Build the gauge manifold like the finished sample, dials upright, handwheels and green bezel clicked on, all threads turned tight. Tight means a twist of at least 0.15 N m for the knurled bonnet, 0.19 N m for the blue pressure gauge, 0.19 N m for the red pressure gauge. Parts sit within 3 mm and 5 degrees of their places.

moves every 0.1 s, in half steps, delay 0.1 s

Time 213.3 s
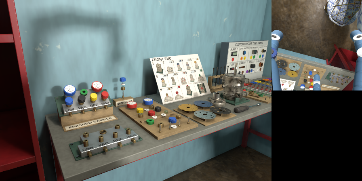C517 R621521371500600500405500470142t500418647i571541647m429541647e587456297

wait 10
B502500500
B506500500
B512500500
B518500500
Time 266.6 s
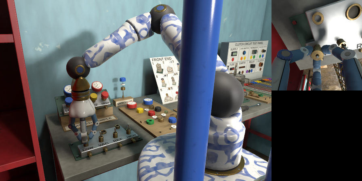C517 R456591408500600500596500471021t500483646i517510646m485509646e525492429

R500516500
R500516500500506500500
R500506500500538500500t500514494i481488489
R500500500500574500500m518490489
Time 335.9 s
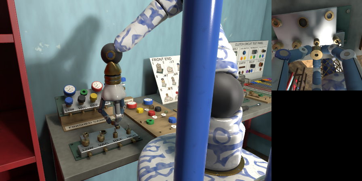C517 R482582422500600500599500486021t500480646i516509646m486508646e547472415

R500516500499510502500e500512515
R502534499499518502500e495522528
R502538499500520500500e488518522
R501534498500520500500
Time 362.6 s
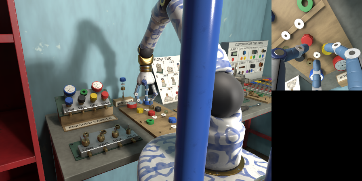C517 R515584486500600499415500553039t500473646i524513647m476514646e534477419

R537524570502386501500
R533522561502396501500
R526520549502414501500
R516514531500442500500
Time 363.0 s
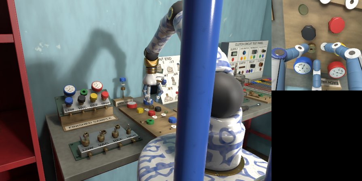C517 R523589501500600499403500477039t500473646i524513647m476514646e543488431

R505504512500474500500
hold
hold
hold
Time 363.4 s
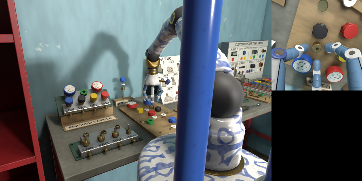C517 R524590503500600499409500459039t500473646i524513647m476514646e545492434

R496524501
R491544502
R493544502
R498528501
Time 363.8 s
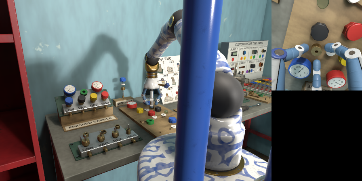C517 R523596504500600499409500459039t500473646i524513647m476514646e544495436

R500516500
R500504500502500501500
Rt500500501
Rm499500501
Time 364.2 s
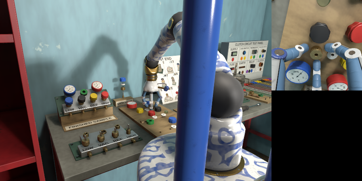C517 R523599504500600500409500459038t500473646i524513646m477513646e544497437

Rt500502500i498499500m501499500
Rt500505500i496498500m503498500
Rt500505500m504498500
Rt500505500i496498500
Rt500505500i496498500m504498500
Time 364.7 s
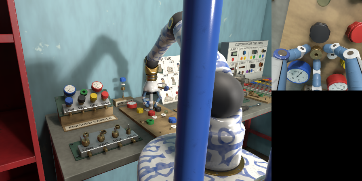C517 R523599504500600500409500459031t500477647i521512646m479512646e544496437

Rt500505500i496498500m504498500
Rt500499500i496498500m504498500
Rt500498500i501500500m504498500
Rt500501500i499500500m500499500
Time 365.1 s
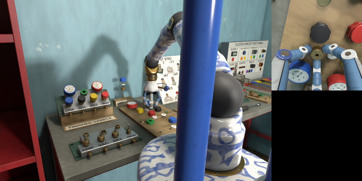C517 R523599504500600500409500459025t500479647i518510647m483510647e544496437

Rt500508498i492496497m506496497
Rt500514495i485492493m513492493
Rt500517492i481489489m518489489
Rm518490489
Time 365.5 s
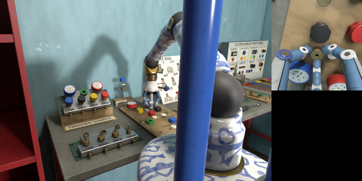C517 R523599504500600500409500459021t500481647i517510646m484509646e544496437

R500492500t500515493
R499482498500496500500m517490490
R494470484500480500500
R487462463500458500500
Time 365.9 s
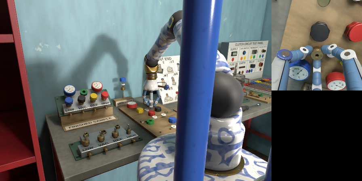C517 R523597503500600500410500456021t500482646i516509646m485509646e544495436

R477458438500438500500
R467462416498424501500
R462466403498418501500
R461472400498418499500
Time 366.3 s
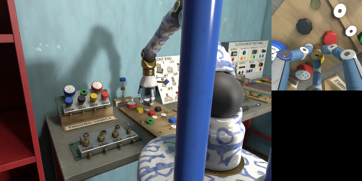C517 R517589489500600501441500419021t500482646i517509646m485509646e547484428

R461476398498416499500
R460478396498416499500
R460482394498416501500
R460484396498418501500
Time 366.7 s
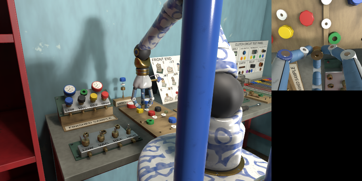C517 R509584466500600501500501400021t500482646i516509646m485509646e548473417

R457488397498418501500
R459490398498416499500
R461494400498416499500e505484474
R463498407498420501500e519496497
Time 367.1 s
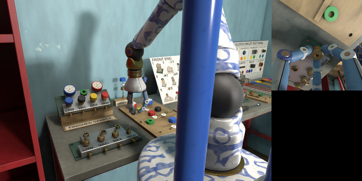C517 R500581444500600501559501419021t500482646i516509646m485509646e548466407

R469502423498432501500e527508516
R477504446498448501500e525514523
R487502470498470501500e516512519
R496500491498490501500
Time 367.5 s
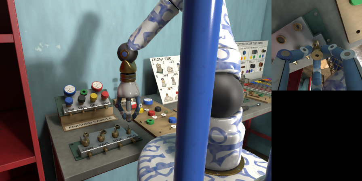C517 R495582429500600501589500454021t500482646i516509646m485509646e552466408

Ri481490490
hold
R498502499
R498516499500506500500e498512516
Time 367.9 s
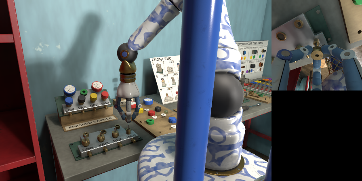C517 R494582429500600500590500455021t500482646i516510646m485509646e553467409

R498532501500512500500e496522530
R498538501e492522531
R500532500500504500500e487516524
R500522500e490510514
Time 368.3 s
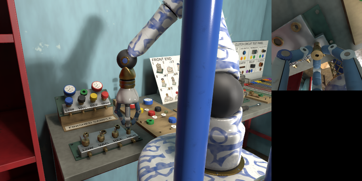C517 R494589429500600500587500451021t500482646i516510646m485509646e552471414

R500512500
R500508500
R500504500
R500502500
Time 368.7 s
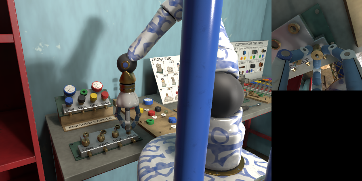C517 R494592429500600500587500450021t500482646i516510646m485509646e551472416

hold
hold
R500506500i481490489m517491491
R500514500
R500514500
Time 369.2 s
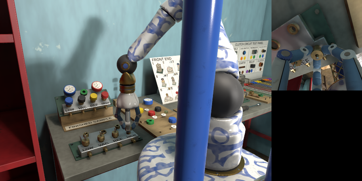C517 R494593429500600500587500450021t500482646i516510646m485509646e550473417

R500508500500506500500
R500504500500540500500
R500504500500578500500
R502502501500604500500
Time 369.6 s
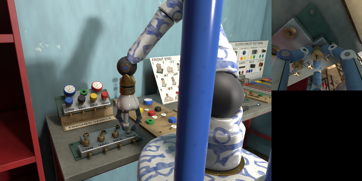C517 R494594429500600500575500434020t500483646i516510646m485510646e549473417

R502502501501616498500
R502504501499618498500
R502504499500620500500
R502502499500622500500
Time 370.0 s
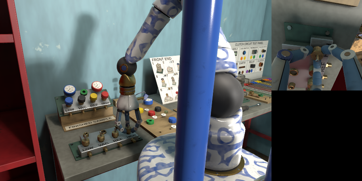C517 R494594429500600500500500400020t500483646i516510646m485510646e542469411

R502502499501622498500
R502504499499622498500
R502502499500620500500
R502502499500620500500
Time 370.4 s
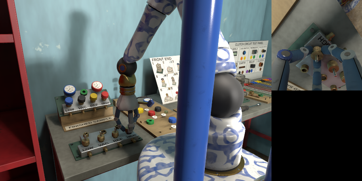C517 R494594429500600500422500437020t500483646i516510646m485510646e536467405

R502504499500620500500
R502504499498620499500
R501502498498620499500
R501502498501620498500
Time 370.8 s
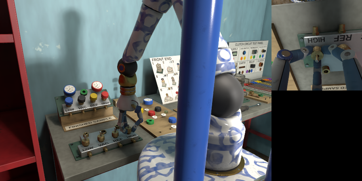C517 R494594429499600500402499521020t500483646i516510646m485510646e531465401

R501502498501620498500i481491489m517489490
R501502498500620500500
R502502499500620500500
R500502500500622500500
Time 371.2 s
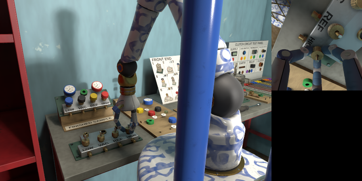C517 R494594429500600500455500589020t500483646i516510646m485510646e526465396

R500502500501620498500
R502502501502620499500
R502502501502620501500
R502502501502620501500
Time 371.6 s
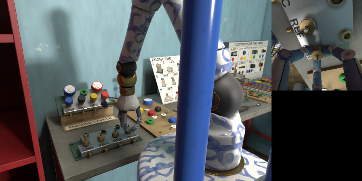C517 R494594428500600500541500591020t500482646i516510646m485510646e521465392

R501502502500620500500
R501502502500622500500
R501502502502622499500
R503500503502620499500i481492490
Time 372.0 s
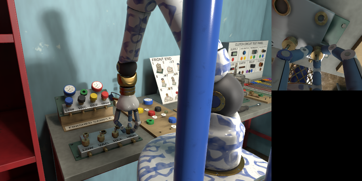C517 R494594429500600500597501524020t500482646i516510645m485509646e517465388

R503500503502618501500
R503500503502612501500
R503500503501596498500m517491491
R504500501501558498500
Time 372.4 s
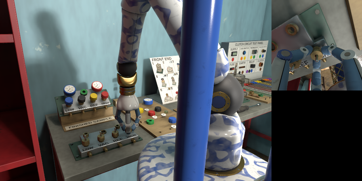C517 R493594429499600500583500444020t500482646i515510645m484509646e511467384

R504500501
Rm519491490
R504500501500502500500
hold
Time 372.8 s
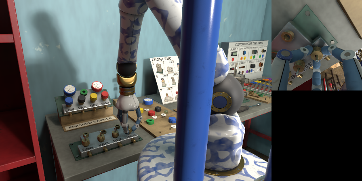C517 R493594429500600500573500431021t500482646i515510645m484509646e509467382

hold
Rt499511495i487493494m514494493
Rt500504498i495498498m505498498
Rt500499500i501500500m499500500
Rt500499500i501501500m499500500
Rt500498500i502501500m499501500
Rt500498500i502501500m499501500
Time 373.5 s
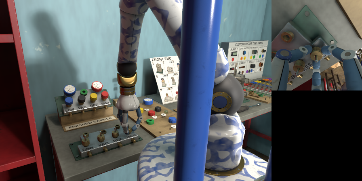C517 R494594429500600500572500431024t500480647i516511646m481510647e509467382

Rt500497500i502501500m499502500
hold
hold
hold
R500500500500492500500t500499500i502500501m499500500
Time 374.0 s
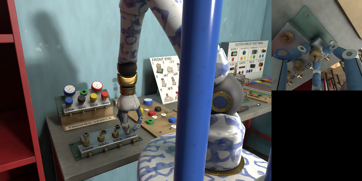C517 R494594429500600500572500431030t500477647i518512646m480512647e509467382

R500500500500460500500
R500498500500424500500i502500501
R500498500498402499500i502500500m499501500
R501500498498390499500
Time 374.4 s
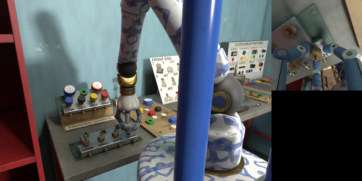C517 R494594429500600500589500455031t500476647i520512647m479512647e511467384

R500500500498386499500
R500498500498386501500
R500500500498386501500
R500500500500388500500
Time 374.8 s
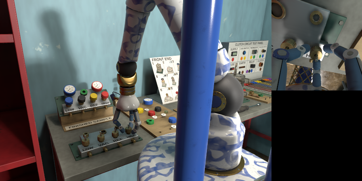C517 R494594429500600500593500537033t500476647i521512646m478512647e516465388

R500500500500386500500
R500500500498386501500
R500500500498388501500
R500500500500386500500
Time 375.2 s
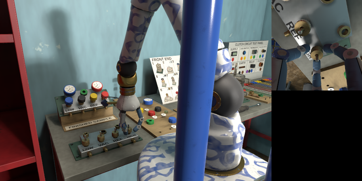C517 R494594429500600500534500594033t500476647i521512646m478512647e521465392

R500500500500386500500
R500500500498386499500
R500500500498388499500
R500500500498388499500
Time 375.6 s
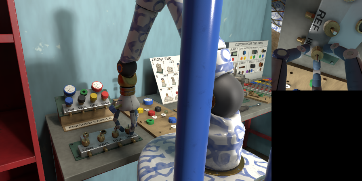C517 R494594429500600500450500587033t500476647i521512646m478512647e526465396

R500500500499386502500
R500498500499386502500
R501498498500386500500
R500500500500386500500
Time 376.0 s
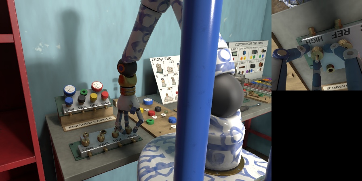C517 R494594429500600500402499519033t500476647i521512646m478512647e530465400

R500500500498386499500
R500500500498386499500
R498500499500386500500
R500500500499388502500
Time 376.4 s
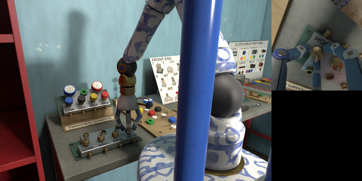C517 R494594429500600500422500438033t500476647i521512646m478512647e535466405

R500500500499388502500
R500500500500386500500
R501500498500386500500
R500500500499386502500
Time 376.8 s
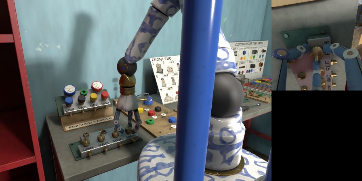C517 R494594429500600500495500400033t500476647i521512646m478512647e541468410

R500500500499384502500
R500498500499388502500
R500498500502396501500
R500500500502412501500e530522529
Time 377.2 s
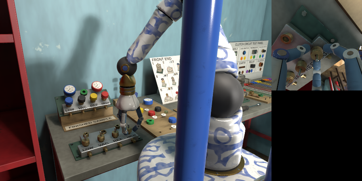C517 R494594429500600500573500432033t500476647i521512646m478512647e548472416

R498500499500446500500
hold
R500500500500498500500
hold
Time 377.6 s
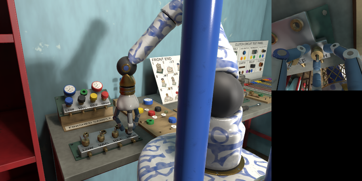C517 R494594429500600500595500469033t500476647i521512646m478512647e552475420

Rt500503500i498499500m503498500
Rt500506500i496498500m505497500
Ri496498500
Rt500506500i496498500m505497500
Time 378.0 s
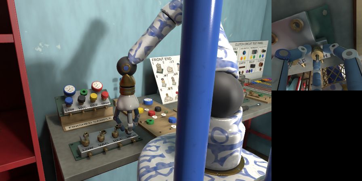C517 R494594429500600500595500468026t500480647i519511647m481511647e552475420

Rt500503500i496498500m505497500
Rt500505498i494497498m506497497
Rt500513493i484491491m516491490
Rt500520489i476486484m524486483
R500500500500506500500t500521488i474485482m526485482
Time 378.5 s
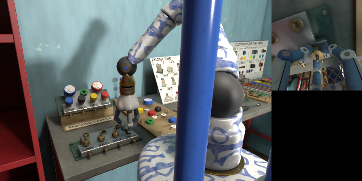C517 R494594429500600500595500468021t500483646i517510646m484509646e552475420

R502500499500540500500
R502498499500578500500i475486483
R502498499500602500500
R502500499498614499500m524485484
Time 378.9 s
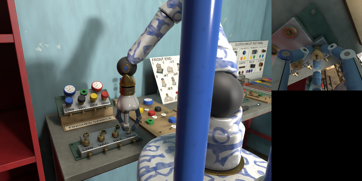C517 R494594429500600500575500434020t500483646i517509646m485509646e549473418

R502500499498618499500
R501500498501620498500
R501500498501620498500
R502500499500620500500
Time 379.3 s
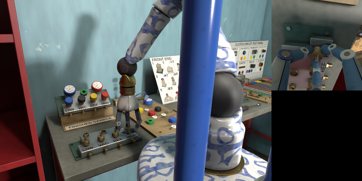C517 R494594429500600500497500400020t500483646i516509646m485509646e543469411

R502500499500618500500
R501500498499618498500
R501500498498618499500
R501500498500618500500
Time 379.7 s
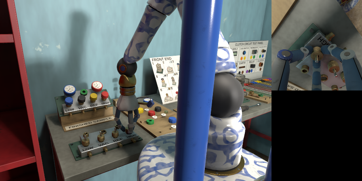C517 R494594429500600500420500439020t500483646i516509646m484509646e536467406

R501500498501618498500
R501500498501618498500
R501500498500620500500
R500500500500618500500
